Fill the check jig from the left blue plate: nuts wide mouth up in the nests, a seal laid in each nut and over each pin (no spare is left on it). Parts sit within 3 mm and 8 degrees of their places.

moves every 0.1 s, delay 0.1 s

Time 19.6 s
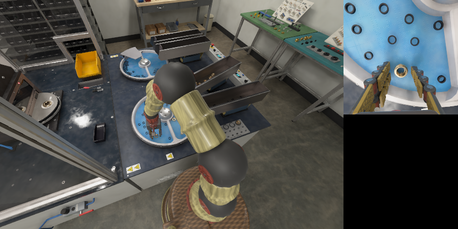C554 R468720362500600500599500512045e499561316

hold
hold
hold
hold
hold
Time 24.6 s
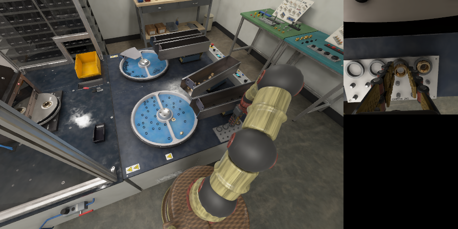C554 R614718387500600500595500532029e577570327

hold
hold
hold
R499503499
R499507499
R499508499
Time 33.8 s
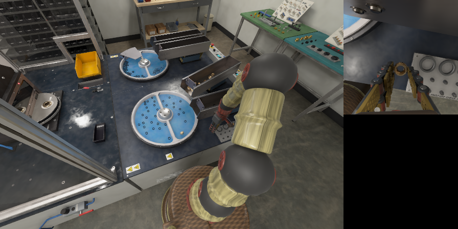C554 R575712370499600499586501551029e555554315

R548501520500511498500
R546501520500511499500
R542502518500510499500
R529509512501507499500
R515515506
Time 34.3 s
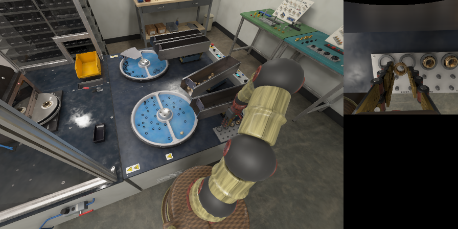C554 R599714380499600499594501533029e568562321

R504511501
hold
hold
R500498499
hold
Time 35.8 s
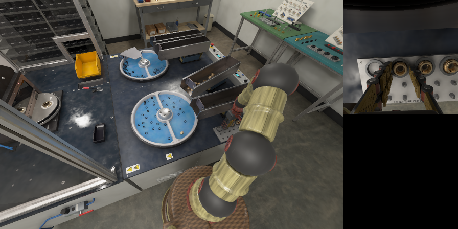C554 R602722381500600500595500532039e572568326

hold
R498485498
R494471497500500500506
R480468492501498499500
R464476485500497500500
R455484482499497500500
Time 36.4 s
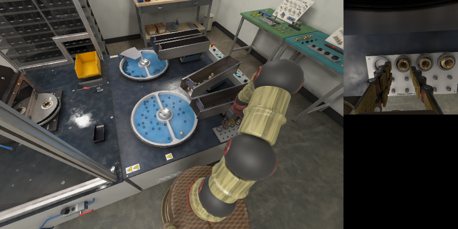C554 R597713380500600501594500534039e567562321

R452489482500497500500
R451492481500497501500
R451492480499497501500
R452492481499496501500
R451492480500496501500
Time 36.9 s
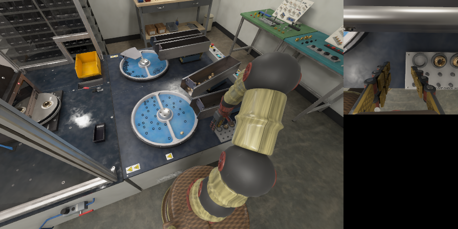C554 R572707371501600500592499539045e553552313

R451492480500497501500
R451492481500497501500
R450492482500496501500
R450493484499496501500
R450497493499496501500
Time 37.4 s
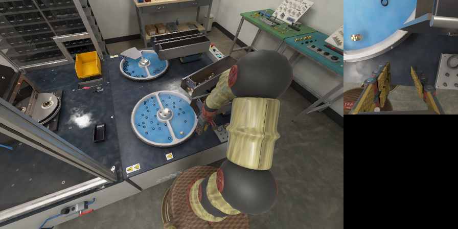C554 R546704361501600501589499545045e540546304

R449502503500497502500
R451507513500497502500
R457510519500497501500
R471515515
R485518507500499502500
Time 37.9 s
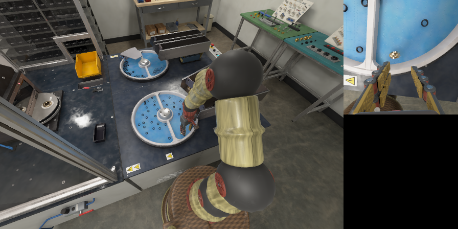C554 R520706364502600500586498550045e528549308

R495512502
R500503500
hold
R501499499
hold
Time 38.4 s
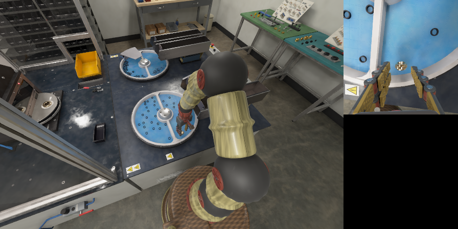C554 R516711366500600500586500551045e526552313

hold
R501499500
R501499500
R501499500
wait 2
R501498500
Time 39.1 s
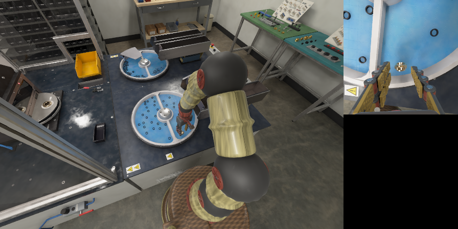C554 R516712367500600500586500551045e526552313

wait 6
R501498498
hold
hold
hold
R500501500
R500504500
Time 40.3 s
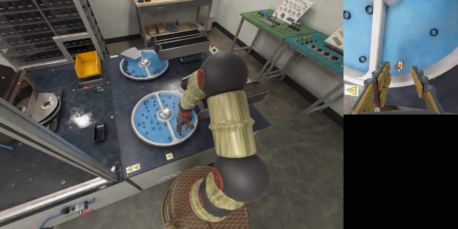C554 R516711366500600500586500551045e526552313

R501508499
R501511499
R501511499
R500510499
R500506499
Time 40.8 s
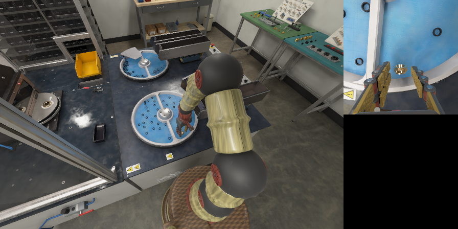C554 R516717366500600500586500551045e526555317

hold
hold
R501498499500500500478
hold
hold
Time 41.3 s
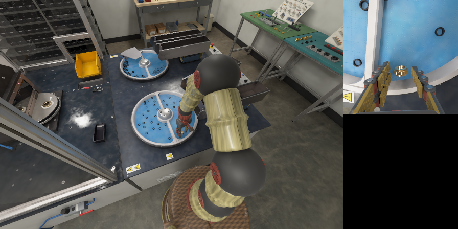C554 R516719366500600500586500551045e525557318

hold
hold
hold
hold
hold
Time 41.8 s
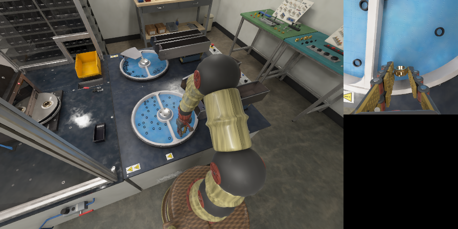C554 R516719366500600500586500551029e525557318

R501498499500500500492
hold
hold
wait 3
R498492506
R495486514
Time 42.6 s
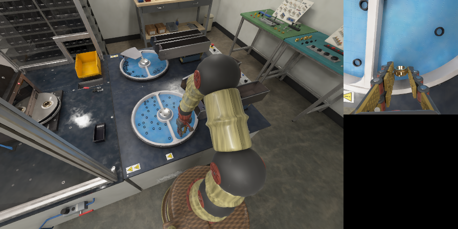C554 R516718366500600500586500551029e525556318

R493490519
R493499520
R495506513
R498509505501500500516
hold
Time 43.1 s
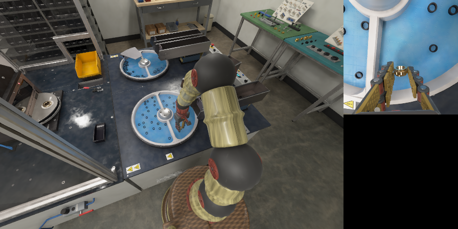C554 R513717375500600499586500551029e524558321

R501500499
hold
hold
hold
R500497499
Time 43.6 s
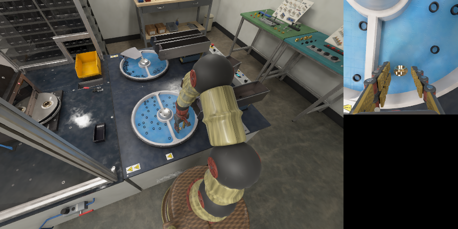C554 R512718375500600500586499551045e523559322

R501491499
R501484499
R501482499
R501485499
R500491499
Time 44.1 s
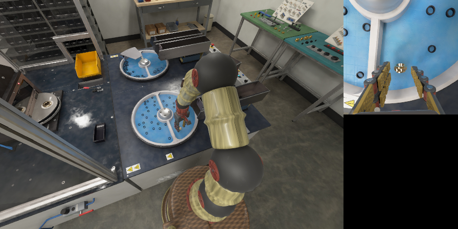C554 R512713375500600501586499551045e524556319

hold
hold
hold
R501498499500505501500
R501498499500510501500
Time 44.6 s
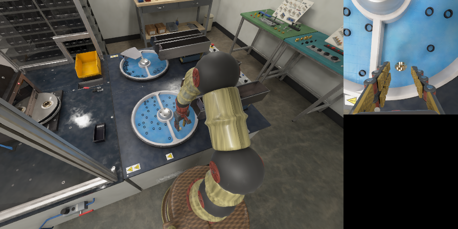C554 R512712375500600500586499551045e524555318

R502499499500515500500
R501499499500517500500
R501499499500518500500
R501498498500519500500
R501498498500519500500
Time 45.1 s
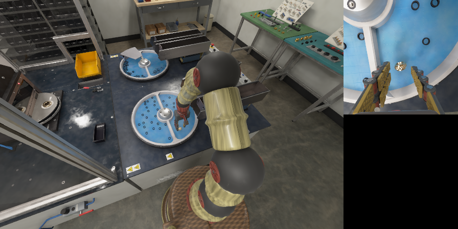C554 R512712375500600500597500526045e525555318

R501498499500518500500
R501499499500518500500
R501499499500518500500
R501499498500518500500
R501499498500519500500
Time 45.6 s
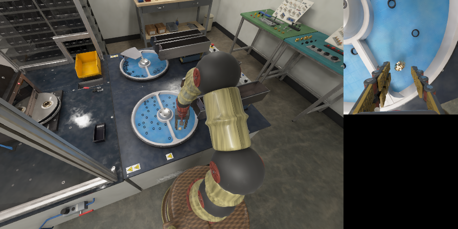C554 R513712375500600500600500491045e525555318

R501499499500519500500
R501498499500518500500
R501498499500518500500
R501499499500518500500
R501499499500518500500
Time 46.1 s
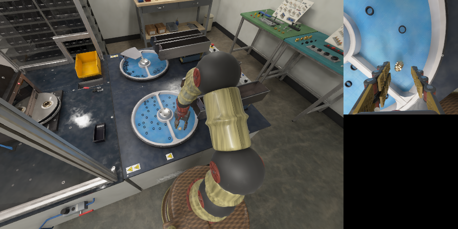C554 R513712374500600500590500456045e525555317

R501499498500519500500
R502499498501519500500
R502499499501518500500
R501499499500518500500
R500500499500517500500
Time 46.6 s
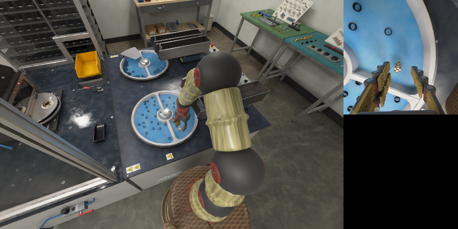C554 R513712374500600500569500428045e525555317

R501504499500512500500
R502508497500508500500
R503508495
R505505492
R506502490
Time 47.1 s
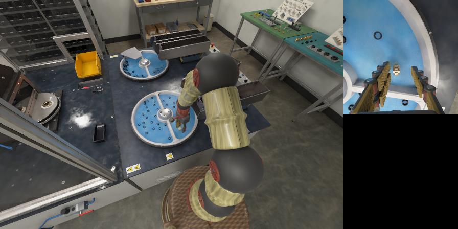C554 R514715373500600500553500415045e525556319

R507499490
R505498493
hold
R500499500
hold
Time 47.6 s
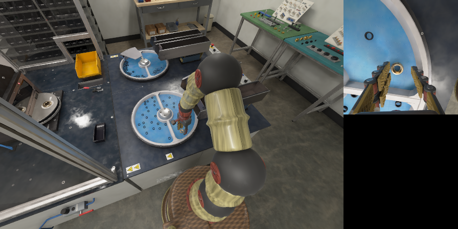C554 R516716370500600500553500415045e526556318

hold
hold
R499499501500501500500
R497501503500502500500
R498506503
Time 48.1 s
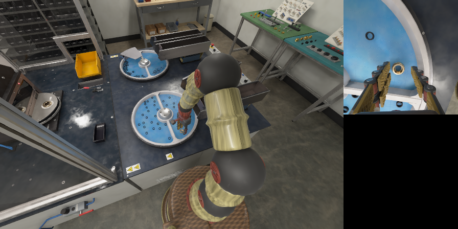C554 R515716371500600500552500415045e525556318

R500509500
R501506499
R501501499
hold
R501498499500500500478
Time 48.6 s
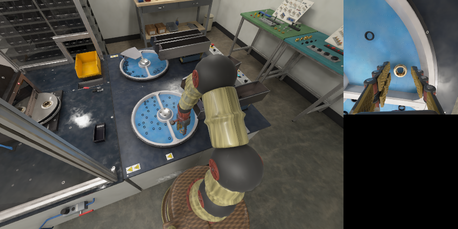C554 R515719371500600500551500414045e525558321

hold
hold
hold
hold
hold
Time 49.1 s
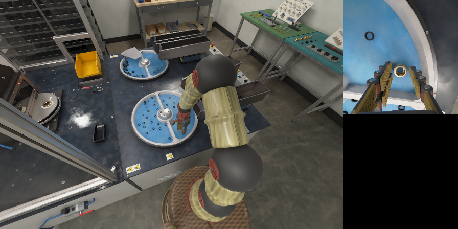C554 R515719371500600500551500414035e525558321

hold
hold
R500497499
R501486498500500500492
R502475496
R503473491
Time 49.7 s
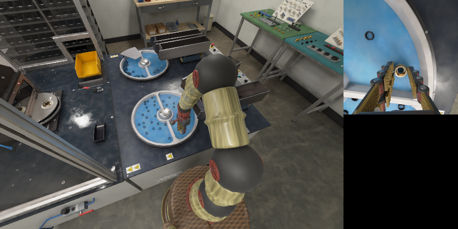C554 R515717370500600500552500414029e525557319

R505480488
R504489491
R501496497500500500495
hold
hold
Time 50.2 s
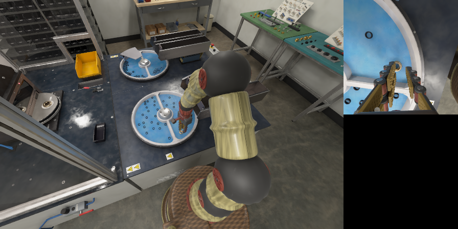C554 R516709368500600501552500414021e527551312

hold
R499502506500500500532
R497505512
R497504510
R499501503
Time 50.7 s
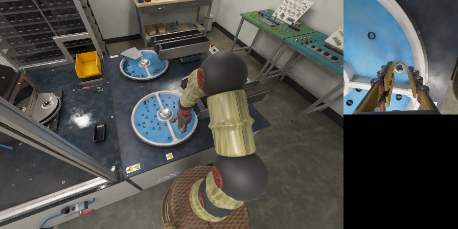C554 R515710370500600500552500414033e526553315

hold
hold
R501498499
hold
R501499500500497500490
